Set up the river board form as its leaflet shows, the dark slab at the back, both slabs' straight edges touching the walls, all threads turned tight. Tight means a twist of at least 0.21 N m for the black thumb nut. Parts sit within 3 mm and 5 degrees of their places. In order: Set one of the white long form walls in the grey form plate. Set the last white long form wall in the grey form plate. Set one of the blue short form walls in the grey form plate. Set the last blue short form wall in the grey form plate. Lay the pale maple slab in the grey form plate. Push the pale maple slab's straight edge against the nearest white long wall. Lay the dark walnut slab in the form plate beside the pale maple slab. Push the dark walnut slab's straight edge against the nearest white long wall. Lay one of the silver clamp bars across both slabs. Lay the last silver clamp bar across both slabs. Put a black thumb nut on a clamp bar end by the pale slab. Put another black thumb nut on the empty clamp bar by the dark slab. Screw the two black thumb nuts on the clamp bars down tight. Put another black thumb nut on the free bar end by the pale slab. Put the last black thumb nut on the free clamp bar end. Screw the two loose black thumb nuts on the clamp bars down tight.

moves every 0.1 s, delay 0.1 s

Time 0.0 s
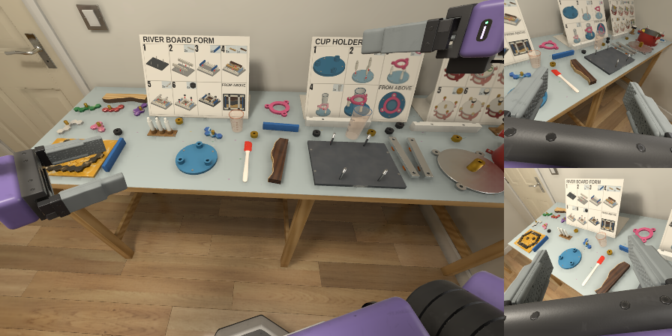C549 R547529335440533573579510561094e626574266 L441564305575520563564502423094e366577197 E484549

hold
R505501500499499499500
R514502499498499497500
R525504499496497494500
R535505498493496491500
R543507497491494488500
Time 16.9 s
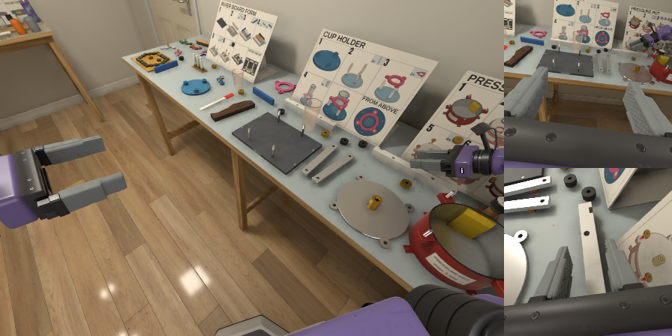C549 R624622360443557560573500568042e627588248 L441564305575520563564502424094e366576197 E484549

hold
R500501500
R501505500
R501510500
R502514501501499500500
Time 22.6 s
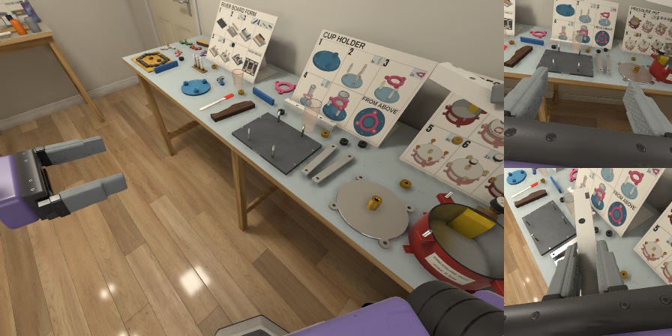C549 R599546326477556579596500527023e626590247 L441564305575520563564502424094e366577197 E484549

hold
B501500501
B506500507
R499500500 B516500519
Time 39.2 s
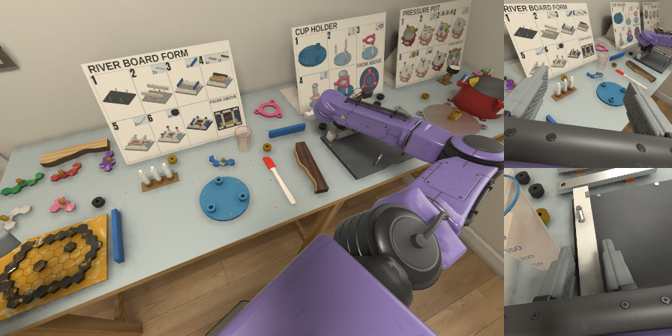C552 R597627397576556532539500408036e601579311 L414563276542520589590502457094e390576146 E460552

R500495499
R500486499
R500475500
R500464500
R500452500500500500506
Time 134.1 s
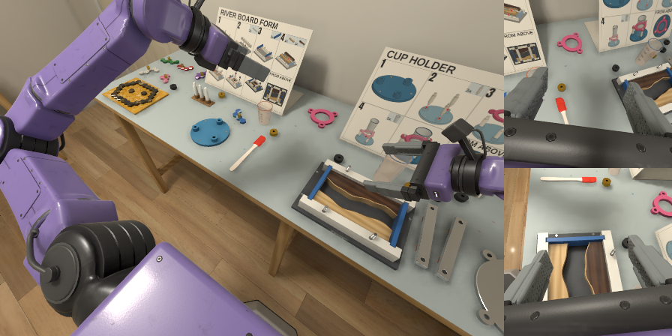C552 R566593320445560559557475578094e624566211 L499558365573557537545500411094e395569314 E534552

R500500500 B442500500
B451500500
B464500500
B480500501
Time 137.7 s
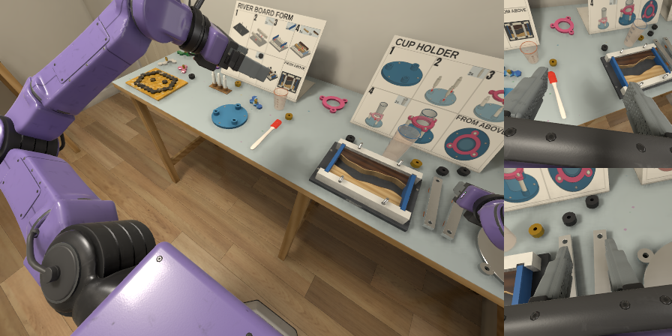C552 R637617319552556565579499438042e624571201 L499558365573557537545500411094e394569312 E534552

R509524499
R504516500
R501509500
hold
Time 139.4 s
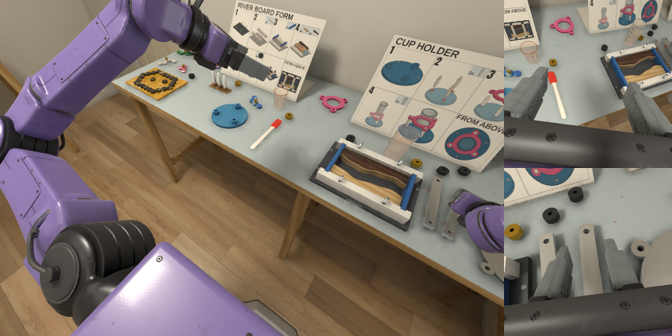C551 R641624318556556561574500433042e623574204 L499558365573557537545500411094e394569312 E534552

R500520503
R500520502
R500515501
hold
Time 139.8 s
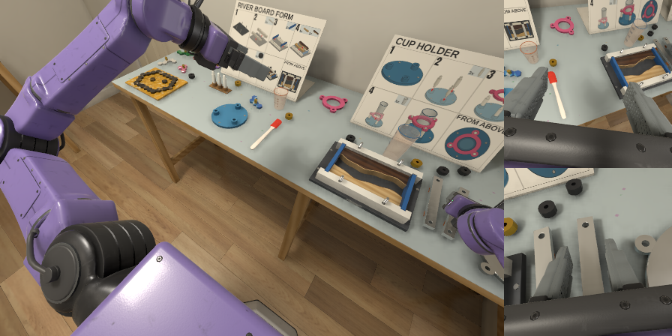C552 R641630319556556561574500433042e623576205 L499558365573557537545500411094e394569312 E534552

hold
R500501500501500500460
R500501500501500500460
R500500500500500500460
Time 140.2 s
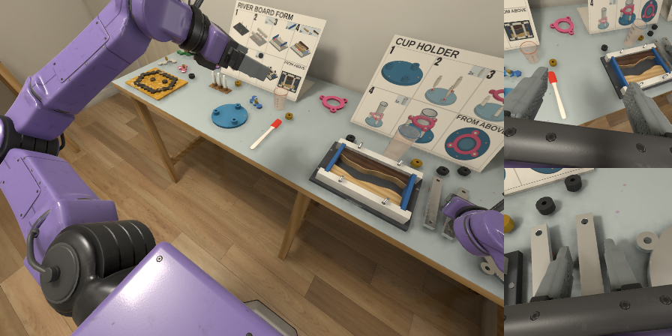C551 R641631319556555562574500433025e623577206 L499558365573557537545500411094e394569312 E534552

hold
R500499499
R500494500
R500487500
R500479500
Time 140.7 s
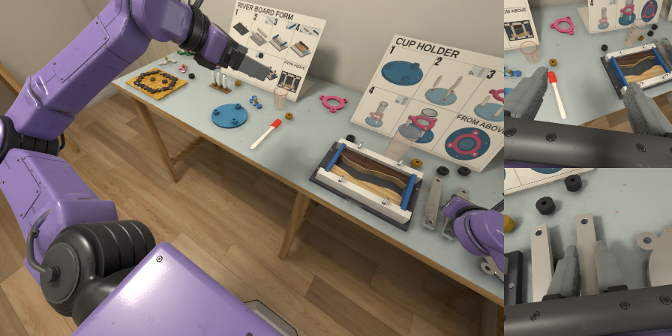C552 R641631319556555562574500433023e623577205 L499558365573557537545500411094e394569312 E534552

R500473500
R500470500
R499470500
R500477500
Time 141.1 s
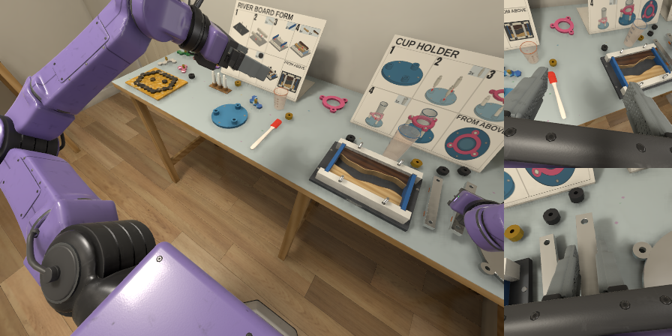C552 R641623319556555562574500433023e623574205 L499558365573557537545500411094e394569312 E534552

hold
hold
R500497500
hold
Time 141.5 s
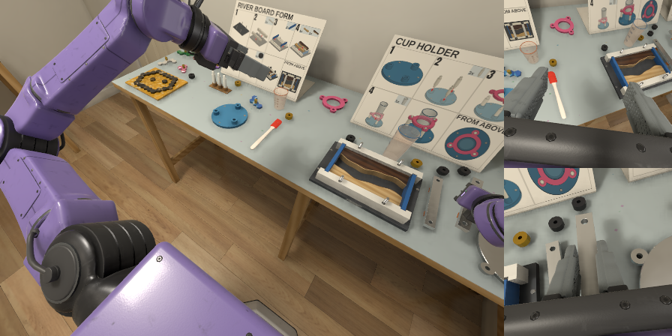C551 R641619319556556562574500433023e623572204 L499558365573557537545500411094e394569312 E534552

hold
hold
hold
R490493504
R479486510500499500500
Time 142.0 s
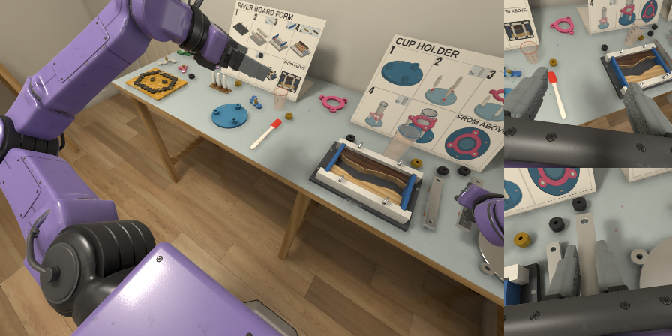C552 R641619319556555562574500433023e623572204 L499558365573557537545500411094e394569312 E534552

R463483517500498499500
R451484523500496499500
R442487527500495500500
R439489529500495500500e491494536
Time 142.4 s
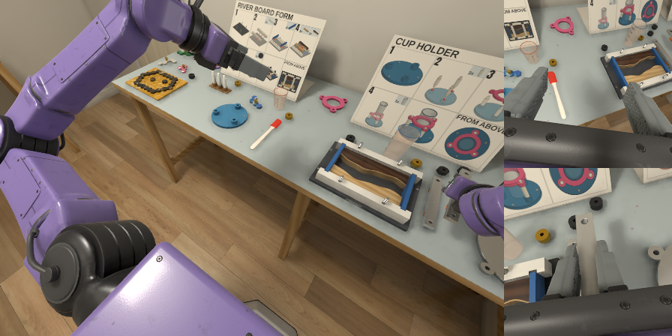C551 R633615323555555562575500434023e623570208 L499558365573557537545500411094e394569312 E534552

R439491529500495500500e489495538
R441492528500495500500e487497539
R447495525500495500500
R454498521
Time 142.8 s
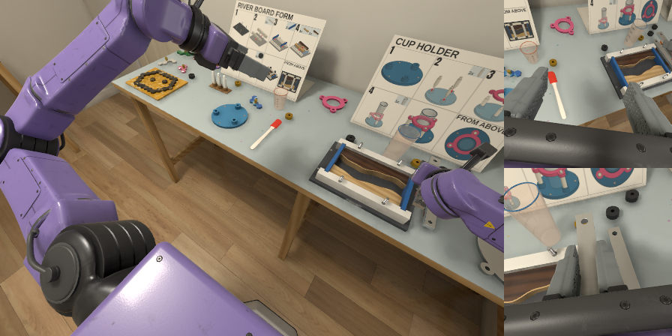C552 R613612332552555565579499438023e620568219 L499558365573557537545500411094e394569312 E534552

R464503516
R473508512501498500500
R483512508
R491514504
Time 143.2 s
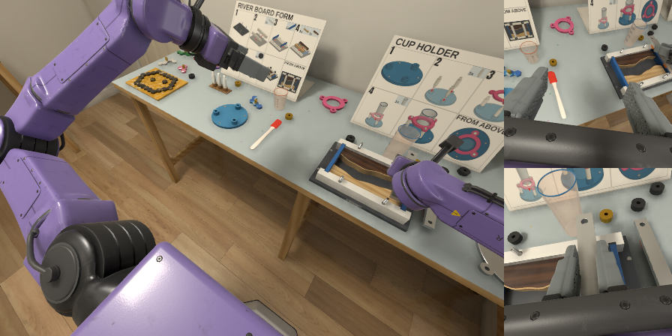C552 R603613337550555567580500440023e616568228 L499558365573557537545500411094e394569312 E534552

hold
hold
hold
hold
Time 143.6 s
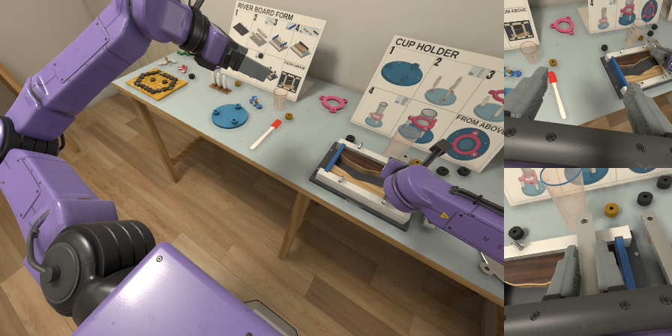C552 R601616338549555568581500441023e615569230 L499558365573557537545500411094e394569312 E534552

R500500500
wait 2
R500501500
R500502500
R500504499
R500506499
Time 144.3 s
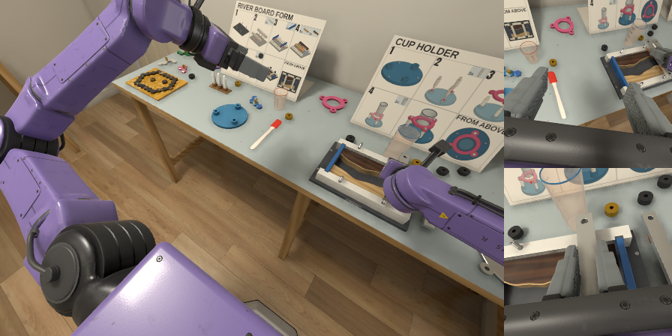C552 R601617338549555568581500441023e615570230 L499558365573557537545500411094e394569312 E534552

R500507499
R500507500
R500505500
R500503500
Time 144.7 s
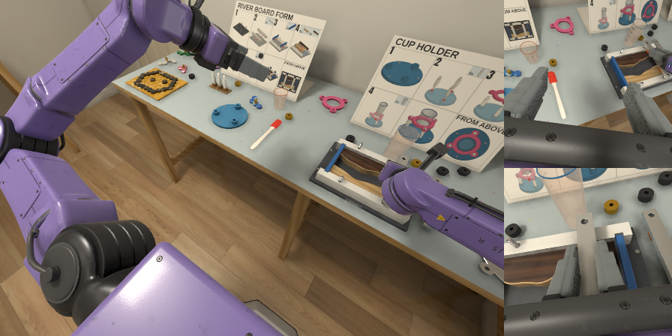C552 R601619338549555568581500441023e615570230 L499558365573557537545500411094e394569312 E534552

hold
hold
hold
R500504500
R500507500
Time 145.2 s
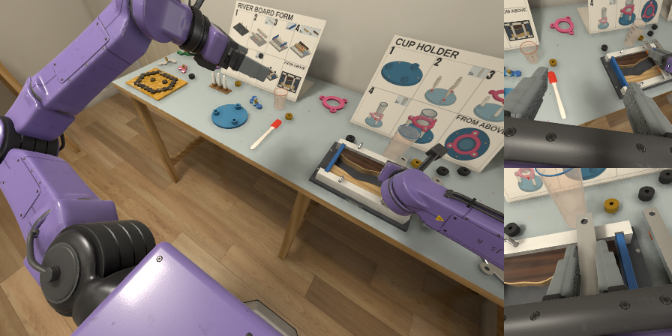C552 R601619338549555568581500441023e615571230 L499558365573557537545500411094e394569312 E534552

R500510500
R500510499
R500509499
R500508499
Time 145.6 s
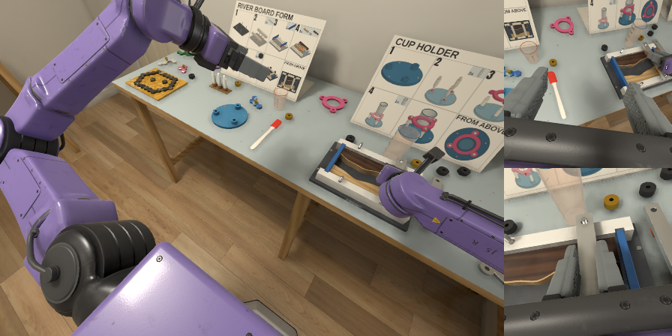C552 R601622338549555568581500441023e615572231 L499558365573557537545500411094e394569312 E534552

hold
hold
R499501500500500500500
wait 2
R500501500
R500501500500500500513
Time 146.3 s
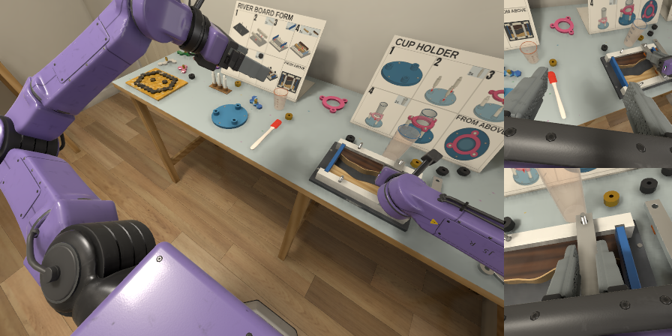C551 R601624338549555568581500441023e615573231 L499558365573557537545500411094e394569312 E534552

hold
hold
R500500500
R500498500
R500490500
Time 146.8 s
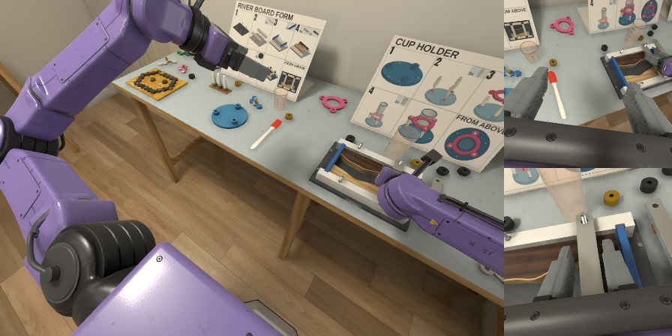C551 R601624338549555568581500441036e615573231 L499558365573557537545500411094e394569312 E534552

R502481499
R510473493
R520471484500500500506
R535478472
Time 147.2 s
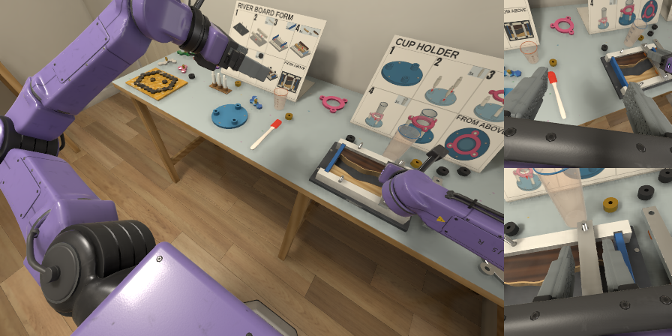C552 R602619337549555568581500441036e615571230 L499558365573557537545500411094e394569312 E534552

R546489464499499500500
R551501460
R549510462499498500500
R539518469
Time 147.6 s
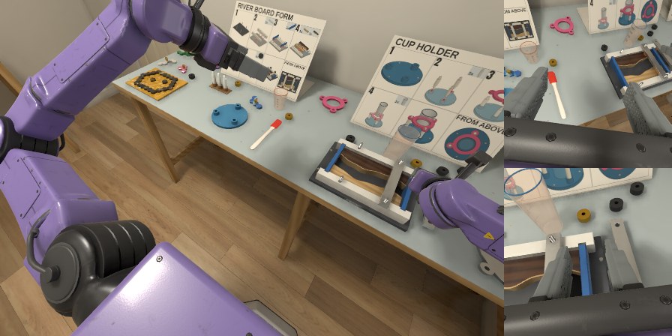C551 R615615328549555568581500442042e620569217 L499558365573557537545500411094e394569312 E534552

R528524477
R517526487
R509524493
R504517497
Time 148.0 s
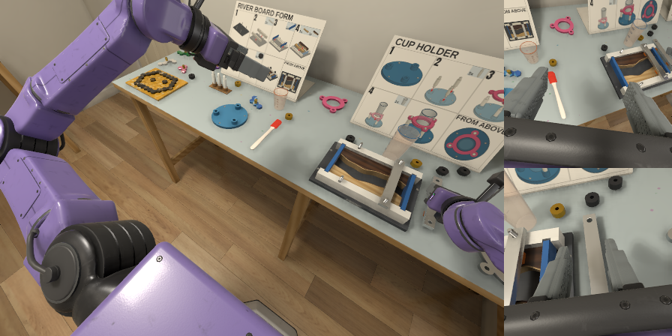C551 R623622321548556568582499443042e623572206 L499558365573557537545500411094e394569312 E534552

hold
hold
hold
hold
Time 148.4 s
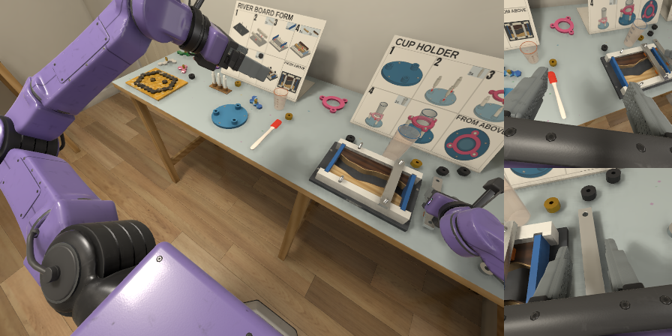C551 R624625320548556568582499443042e623573206 L499558365573557537545500411094e394569312 E534552

R501508501501500501500
R501515501
R501520501
R501520501
R500514501500499500500
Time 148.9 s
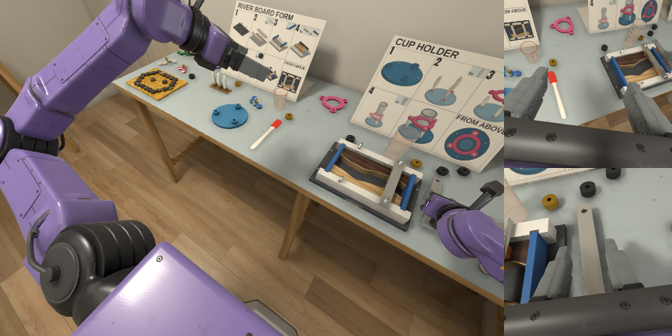C551 R624628321548555568582500443042e623575206 L499558365573557537545500411094e394569312 E534552

hold
hold
R500501500500500500460
R500500500500500500460
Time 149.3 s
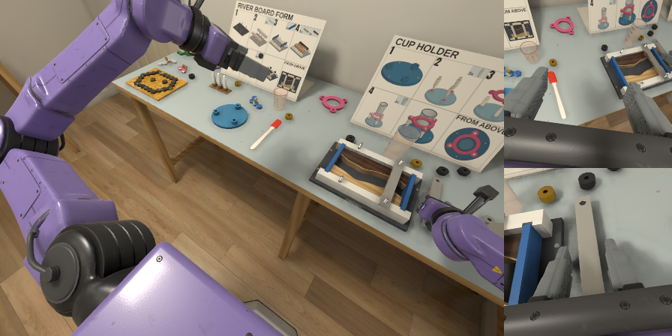C551 R624632321547556569582500443042e623576207 L499558365573557537545500411094e394569312 E534552

R500500500500500500472
R500500500
R500499500
R500494500
R500487500
R500479500
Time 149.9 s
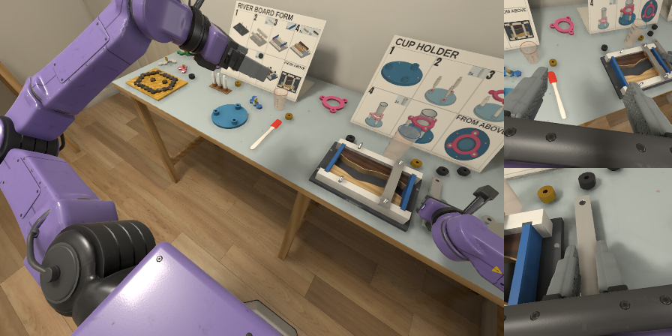C552 R624632321547556569582500443023e623576207 L499558365573557537545500411094e394569312 E534552

R500473499e501492493
R500470499e501493494
R500470500e500492496
R500477500
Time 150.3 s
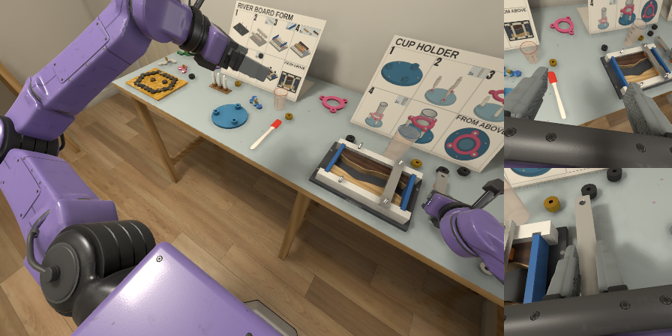C552 R624625321547556569582500443023e623574205 L499558365573557537545500411094e394569312 E534552

hold
hold
hold
hold
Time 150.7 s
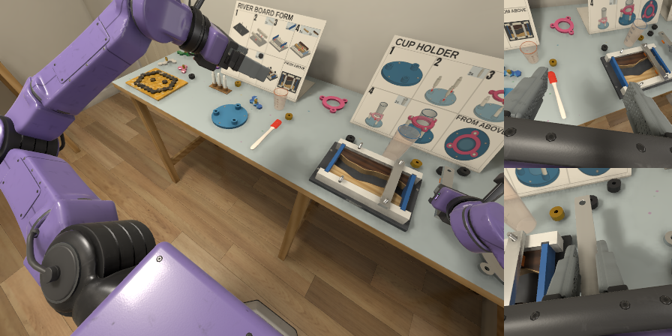C552 R624620321547556569582500443023e623572205 L499558365573557537545500411094e394569312 E534552

hold
R500484500
R499468500
R492452504
R481446509
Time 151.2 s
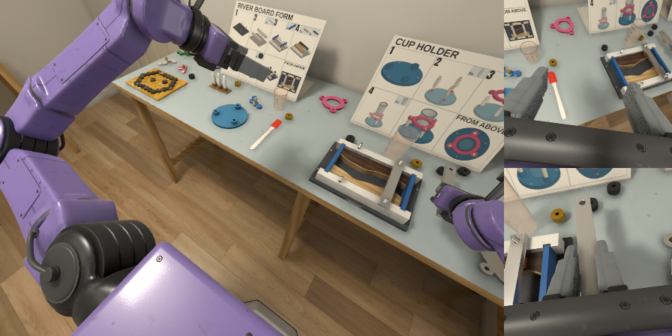C552 R624617321547556569582500443023e623571204 L499558365573557537545500411094e394569312 E534552

R466453518500501500500
R453465525
R443479530
R438489533
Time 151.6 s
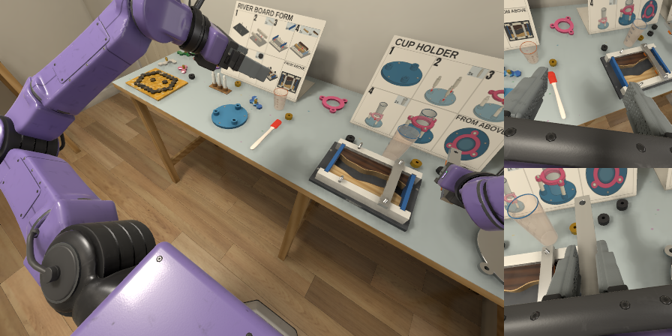C551 R617602325547556568582501443023e622564210 L499558365573557537545500411094e394569312 E534552

R435495534501501499500
R435498534
R434499534
R435501533500501500500
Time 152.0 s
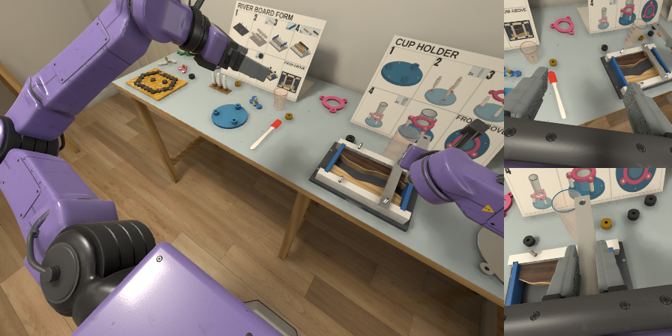C551 R599600335548555568581500442023e616560226 L499558365573557537545500411094e394569312 E534552

R437507532e462501553
R442515529
R453524523
R467530517501500500500
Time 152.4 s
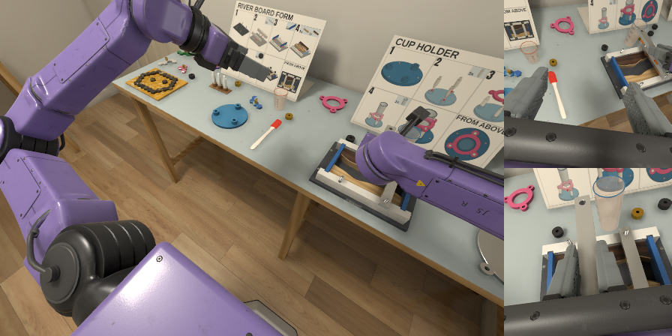C552 R580601344549556567581500441023e605559242 L499558365573557537545500411094e394569312 E534552

R481533509
R491531504
R496528501
R498522500
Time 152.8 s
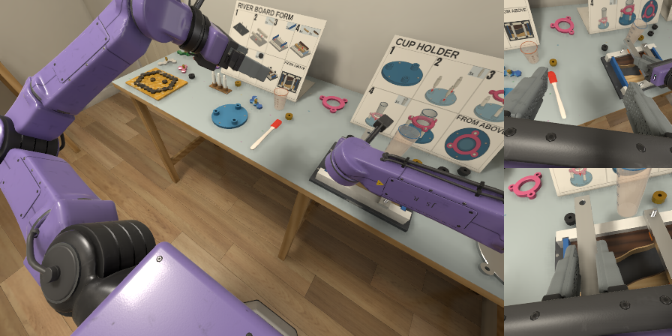C552 R572610349549555567581500441023e599563250 L499558365573557537545500411094e394569312 E534552

R499515499
hold
hold
hold
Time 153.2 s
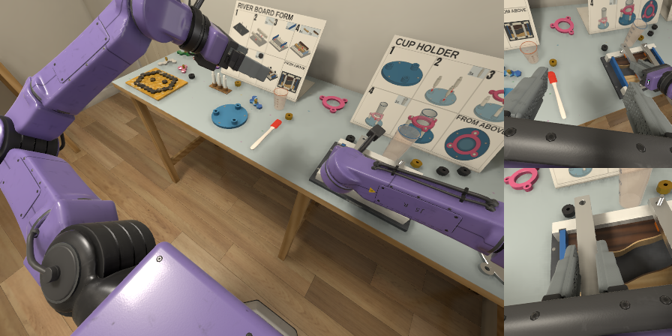C552 R571616349549555567581500441023e598566250 L499558365573557537545500411094e394569312 E534552

R500500500
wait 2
R500501500
R501503500
R501505500
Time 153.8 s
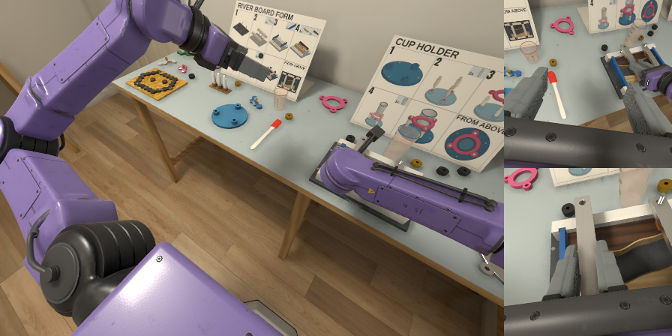C552 R571617349549555567581500441023e598566251 L499558365573557537545500411094e394569312 E534552

R501506500
R501506500
R500506500
hold
